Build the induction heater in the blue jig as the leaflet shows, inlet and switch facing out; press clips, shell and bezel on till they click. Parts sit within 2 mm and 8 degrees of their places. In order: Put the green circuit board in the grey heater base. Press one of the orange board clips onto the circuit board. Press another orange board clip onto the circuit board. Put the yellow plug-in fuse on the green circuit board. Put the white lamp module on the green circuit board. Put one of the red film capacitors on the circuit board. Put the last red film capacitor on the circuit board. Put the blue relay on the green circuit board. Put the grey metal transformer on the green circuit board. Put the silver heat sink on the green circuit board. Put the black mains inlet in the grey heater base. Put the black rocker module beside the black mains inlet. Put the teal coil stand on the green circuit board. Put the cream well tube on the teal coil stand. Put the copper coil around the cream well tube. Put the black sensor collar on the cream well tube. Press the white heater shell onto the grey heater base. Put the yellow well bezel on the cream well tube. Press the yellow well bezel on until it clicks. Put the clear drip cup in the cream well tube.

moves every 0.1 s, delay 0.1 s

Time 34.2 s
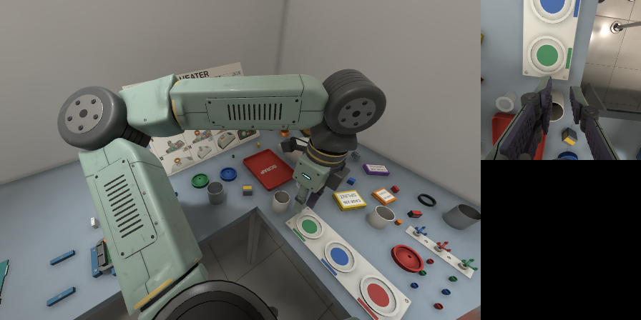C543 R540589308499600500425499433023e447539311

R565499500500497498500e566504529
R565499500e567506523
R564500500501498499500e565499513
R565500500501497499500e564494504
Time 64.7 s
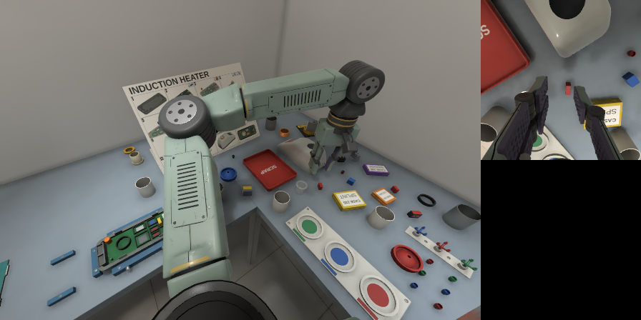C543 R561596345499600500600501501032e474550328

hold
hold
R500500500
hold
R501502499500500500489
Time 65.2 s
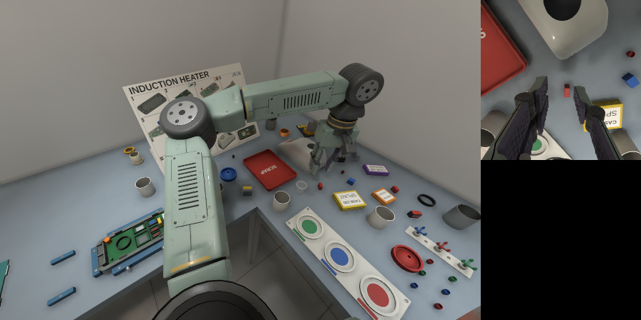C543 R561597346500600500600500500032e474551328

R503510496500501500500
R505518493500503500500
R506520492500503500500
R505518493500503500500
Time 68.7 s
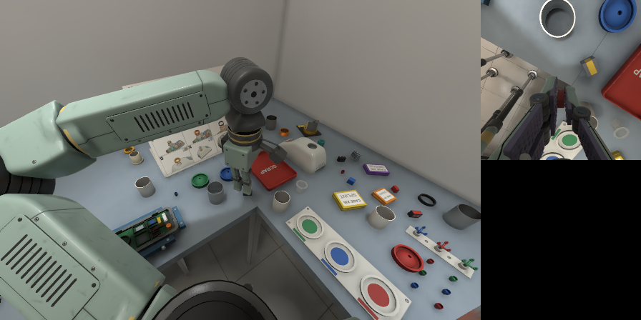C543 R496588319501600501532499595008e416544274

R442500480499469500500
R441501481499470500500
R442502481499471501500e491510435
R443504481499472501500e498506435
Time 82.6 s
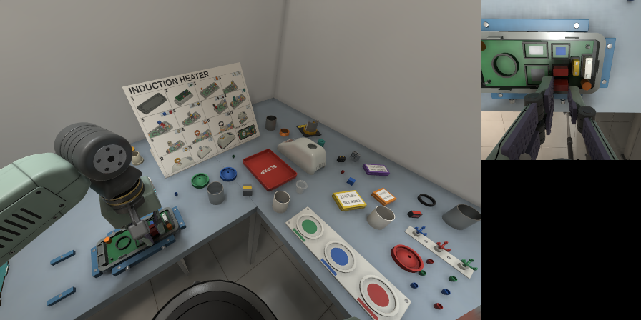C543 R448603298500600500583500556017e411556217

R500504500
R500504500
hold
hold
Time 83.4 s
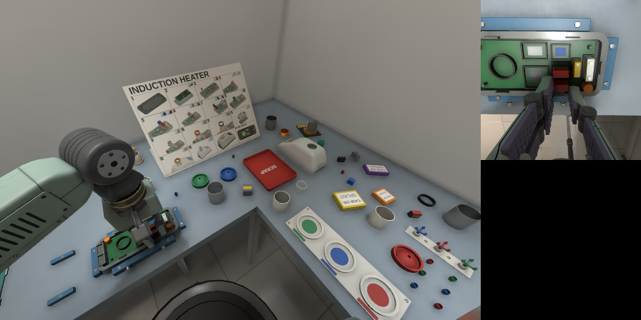C543 R448605298500600500583500556021e411557217

hold
hold
R500490500
R503480501500501500500
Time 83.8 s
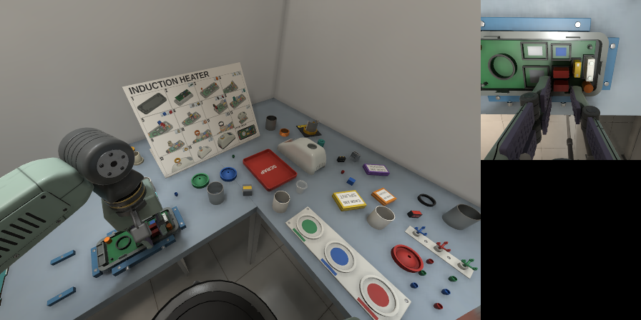C543 R449604298500600500583500556024e411557217

R517472506500505500500
R534472512500508500500e500474531
R547480517500511500500e501470544
R554489519500513500500e502473553
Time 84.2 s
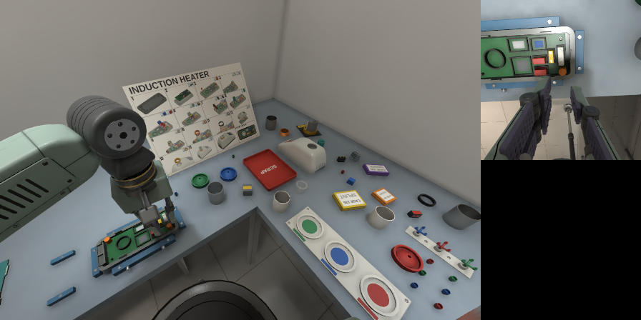C543 R459593301500600500587500549024e411549223

R557495520500515500500e502481564
R559498521500516499500e503492574
R559500521500516499500e506504583
R558500520500516499500e515503580
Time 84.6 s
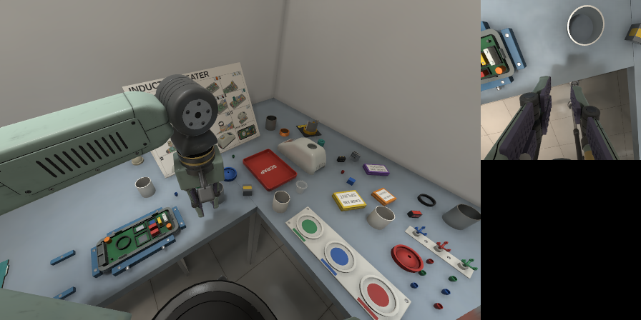C543 R487591311499600500597501525024e413541260

R558500520500518499500e523506580
R558500520501519499500e531505575
R558501521501518499500
R558500521500518499500e544502561
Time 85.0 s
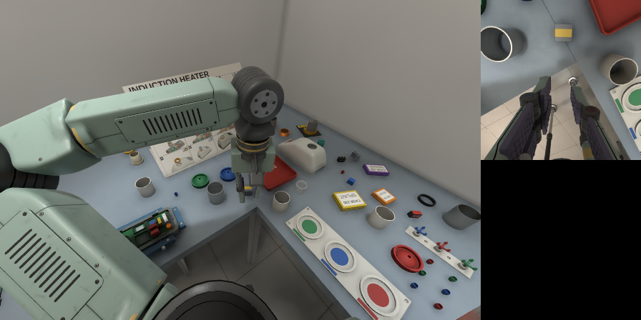C543 R508591318500600500600500502024e422542285

R559500521500519499500e548511561
R558501521501519499500
R558501520501519499500
R559500520501519500500
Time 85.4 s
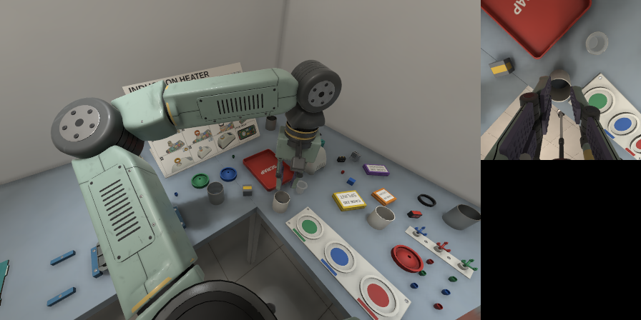C543 R534591327500600499597500474024e443544310

R558500521501518499500
R558500522501518499500
R558501522501517499500
R557501521501516499500
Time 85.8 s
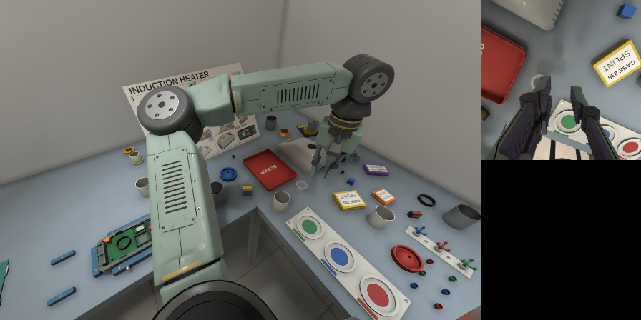C543 R560591336499600499586500449024e468544324

R557502520501515499500
R555504520501513499500
R548507518501511499500
R541509516501509499500
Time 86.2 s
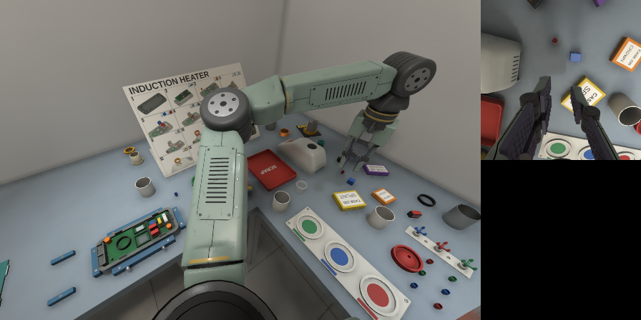C543 R584592344500600499573500432024e493547329

R528511512501506499500
R517512508501504499500
R508510505
R502505503
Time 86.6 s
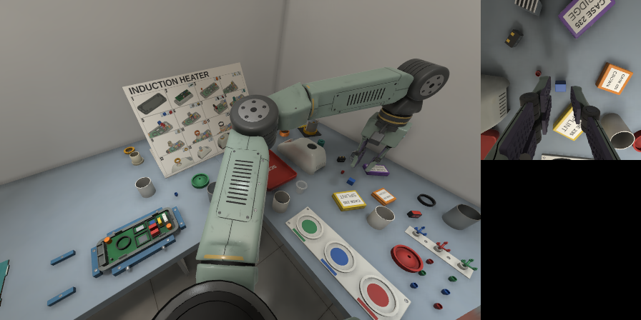C543 R595596348500600499567499426024e507551330

R500502501501500500500
hold
hold
hold
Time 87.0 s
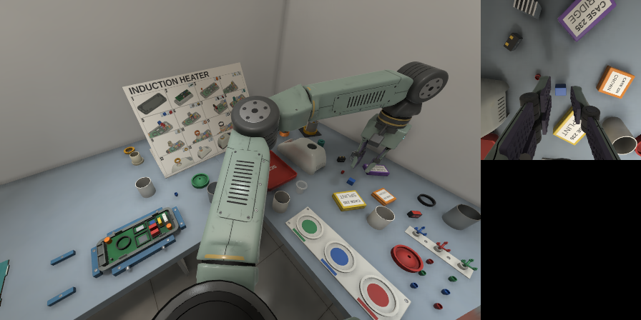C543 R595597348500600500567500426024e508551330

R497506498500500500507
R495514496500499500500
R495516496
R496515496
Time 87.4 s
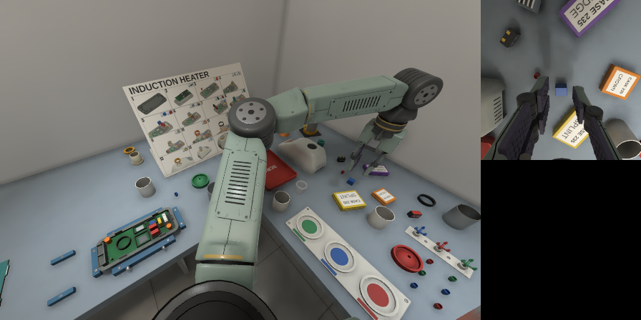C543 R593602347500600500568500426031e505553331

R496514497
R497512498500499500500
R499510499
R500509499
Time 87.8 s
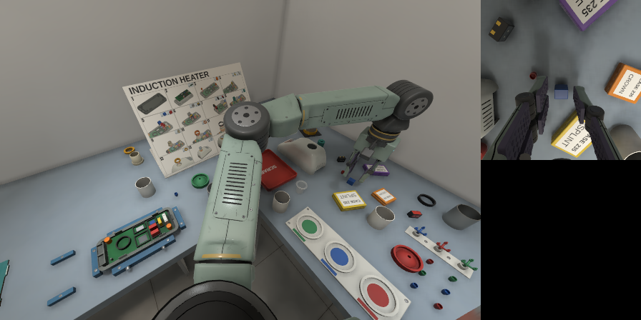C543 R592607346500600500568500427031e503556331

R500508500
R500506500
R500503500
hold
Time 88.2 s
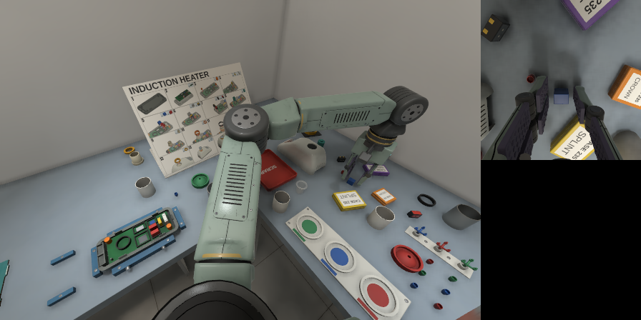C543 R592610346500600500568500427031e503557332

hold
R500500500500500500484
hold
hold
hold
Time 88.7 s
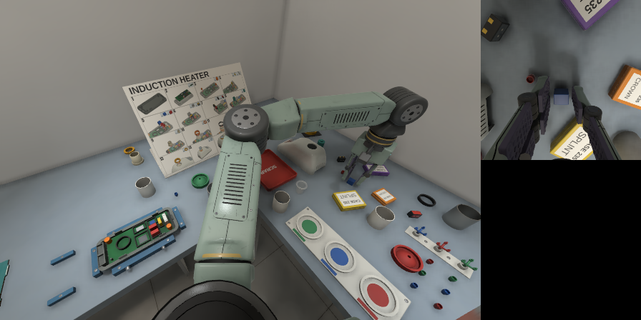C543 R592610346500600500568500427020e503557332

hold
hold
hold
R500500500500500500496
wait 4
R500489500
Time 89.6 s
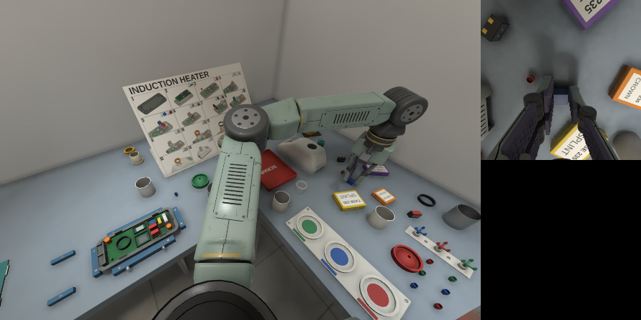C543 R592610346500600500568500427018e503557332

R498477499
R489465497500496500500
R477458495500492500500
R462463491499489500500e464476493
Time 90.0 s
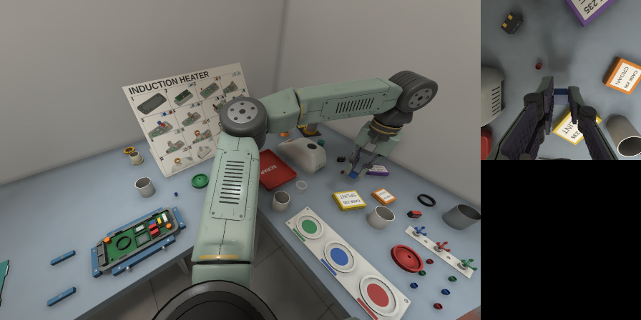C543 R587596345501600501573500431018e499550330

R450476487499488500500
R442487486499487501500
R440494485499486501500
R439498485499484501500
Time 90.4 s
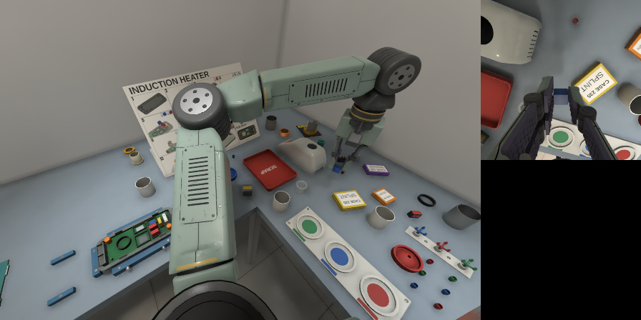C543 R567589340501600501583500444018e482544327

R440500485499484501500
R440501485499484501500
R440501486499483501500
R440500486499482500500
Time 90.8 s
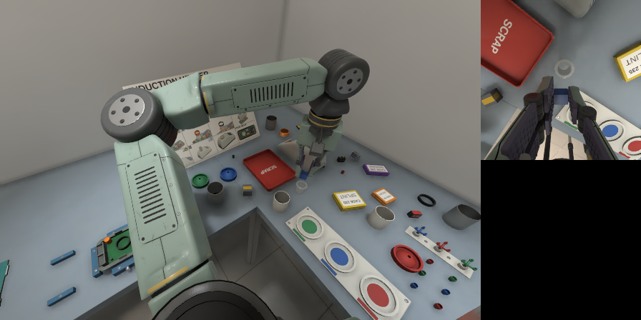C543 R541588333500600501594500466018e456543319

R439500485499482500500e447502460
R440501485499483501500
R439501485499482501500
R440501485499482500500
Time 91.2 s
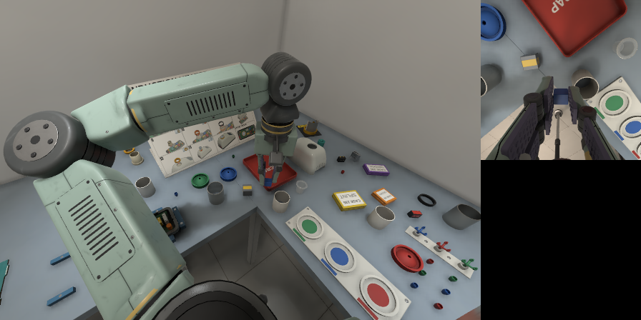C543 R515588327501600501600500491018e433545302

R439500485499482501500
R439500484499482501500e465510442
R440501485499483501500e472498432
R439501485500483500500e478499429
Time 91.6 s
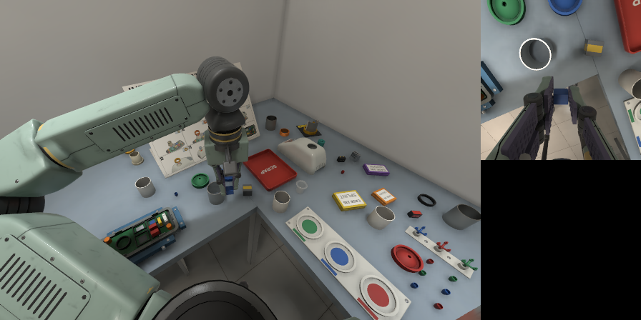C543 R489588321501600500598499518018e416550279

R440500485500484500500e486499431
R440501486500485501500e492500434
R440503485499486501500e497502440
R442507486499488501500e502499443
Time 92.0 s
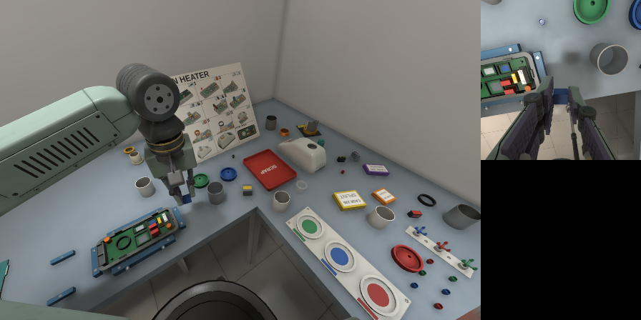C543 R463589314501600500591499541018e408550249

R445511487500489501500e504502451
R459518490500491501500
R471524493500493501500
R486522497500496501500
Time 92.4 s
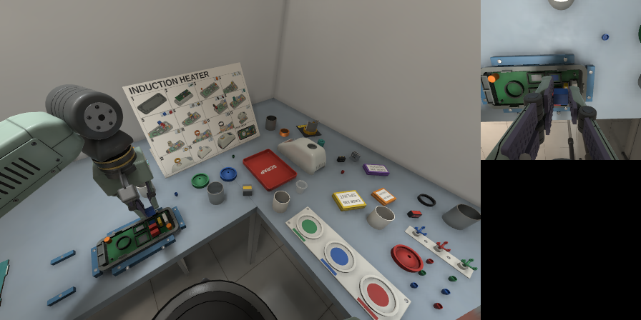C543 R442595309501600500584500554018e409553228

R496515499
R500510500
R500507500
hold
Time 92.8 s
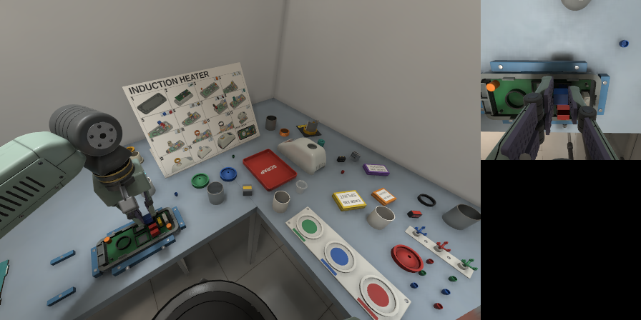C543 R440601308500600500583500556018e408557226

hold
hold
R501501502
R502502504
R502503503
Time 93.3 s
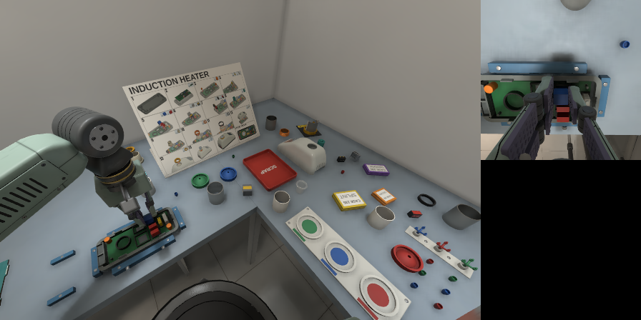C543 R440602309500600500583500556018e408557226

R501503501
R500503499
R500504499
R500504500
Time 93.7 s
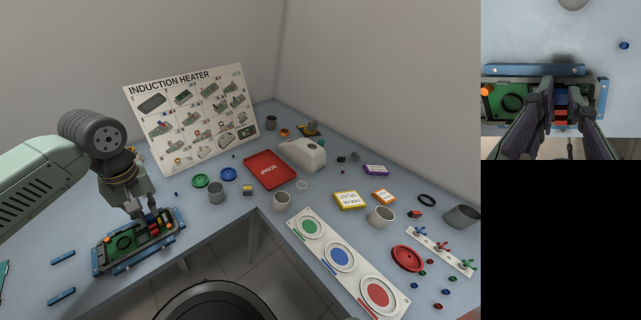C543 R441604309500600500583500556018e408558227

R500504501
hold
R500501500
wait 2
R500501500500500500510
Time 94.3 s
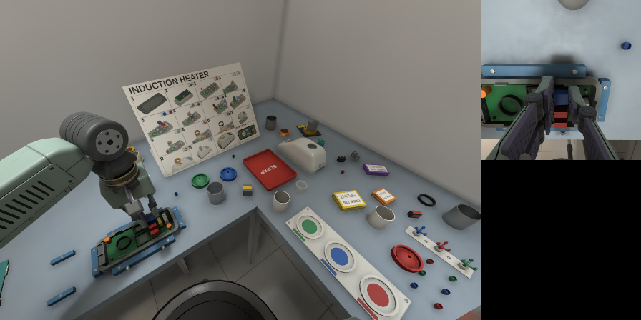C543 R441605309500600500583500556018e408559227

R500501500500500500507
hold
hold
hold
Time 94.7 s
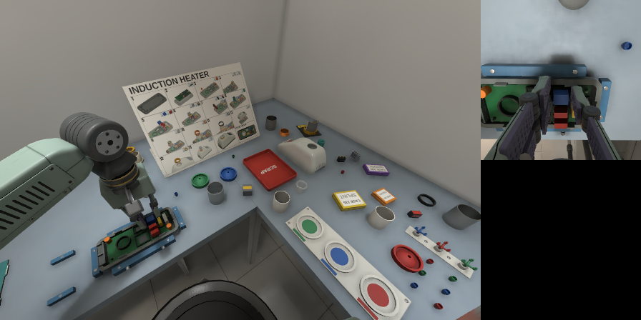C543 R441605309500600500583500556025e408559227

hold
R500490500500500500515
R503480501500501500500
R516473507500504500500
R531472514500507500500e502477529
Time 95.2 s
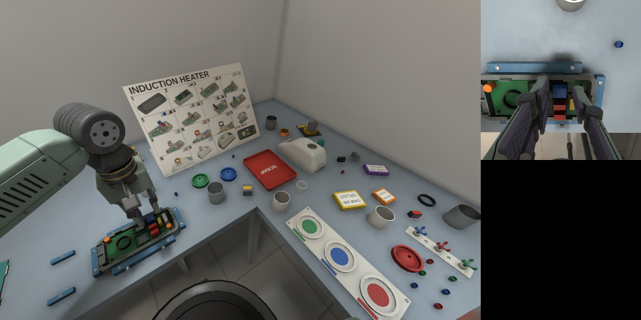C543 R442599310500600500583500555033e408557227

R543479521500510500500e503476541
R550488523500513500500e504480549
R554495524500514499500e506484554
R553498524500514499500e510486555
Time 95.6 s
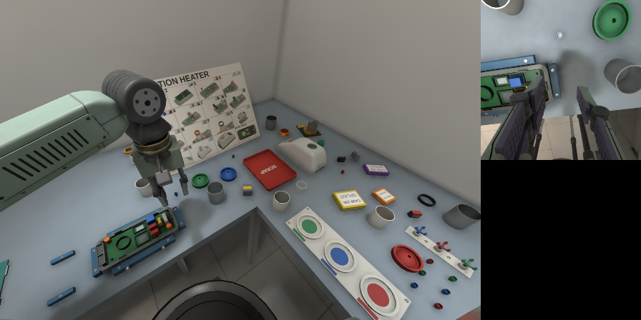C543 R461591319499600500591501541040e409547244

R554500525500515499500e514487556
R553501524500515499500e516492556
R553502524501514499500e517506563
R550504523501512500500e520510561
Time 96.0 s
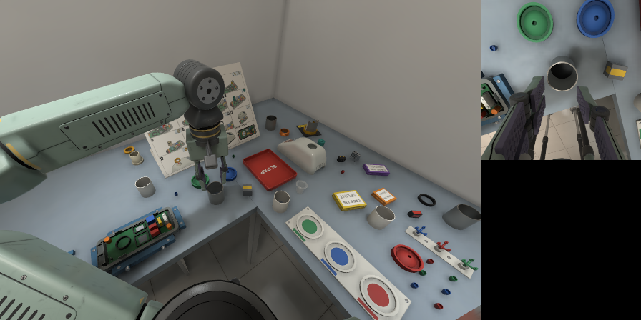C543 R487591331500600500599500517040e417543276

R543507520500510500500e522504548
R536509516500508499500e521500535
R525510511501505499500
R515511508501503499500
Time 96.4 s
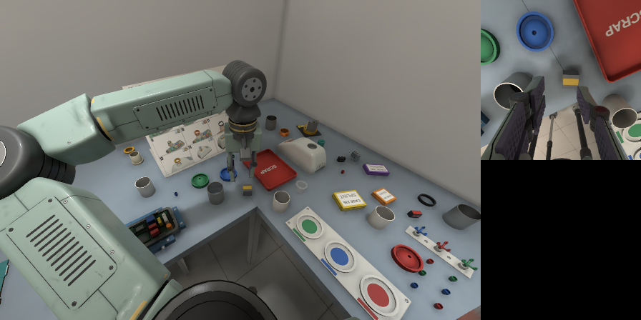C543 R503594337500600499600500505040e426543292

R507508504
R502505501500501500500
hold
hold
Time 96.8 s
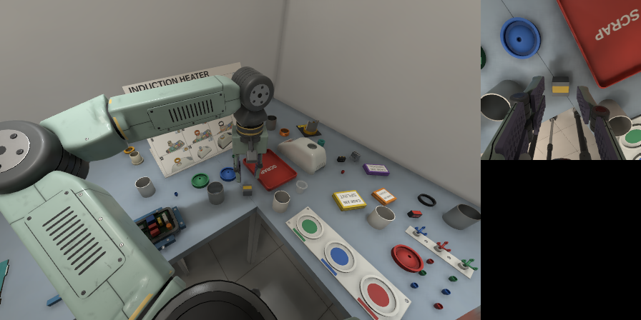C543 R505597339500600499600500503040e427544294

hold
R500508496
R500517492
R500521493
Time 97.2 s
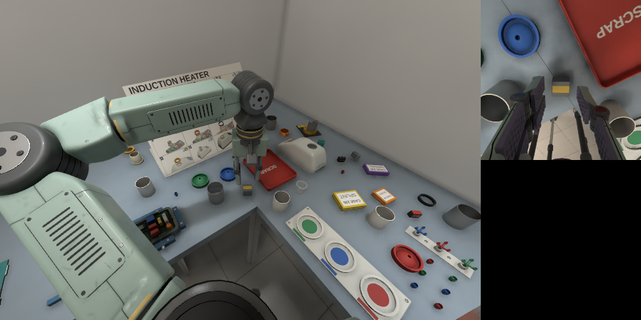C543 R505599337500600500600500503040e426545294

R500520495
R500514497
R500507499
R500503500
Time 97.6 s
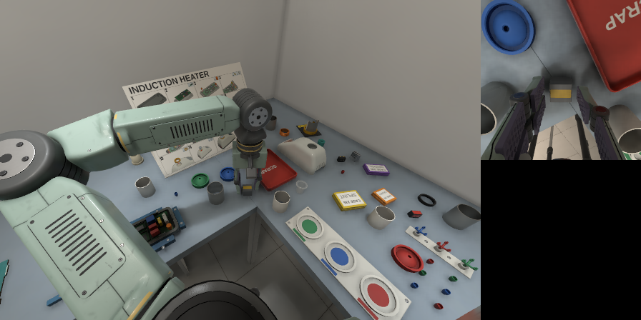C543 R505607335500600500600500503040e425548294

hold
hold
R500500500500500500484
hold
hold
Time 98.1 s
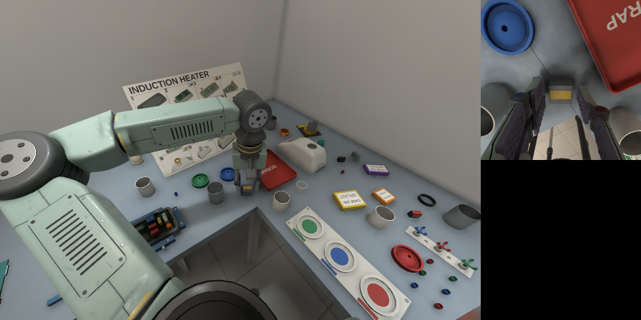C543 R505607335500600500600500503036e425548294

hold
hold
hold
R500490500500500500496
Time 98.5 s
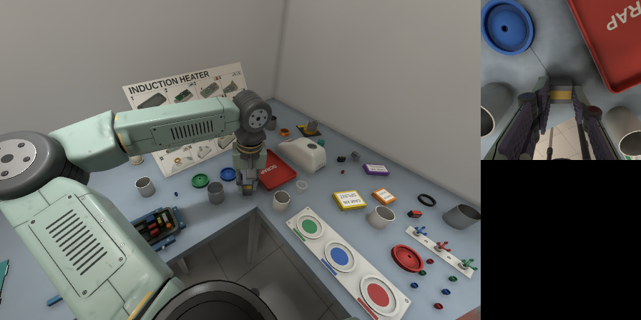C543 R505607335500600500600500503028e425548294

R498478499500499500500
R490464494501496500500
R480456488500493500500
R466463480500491500500
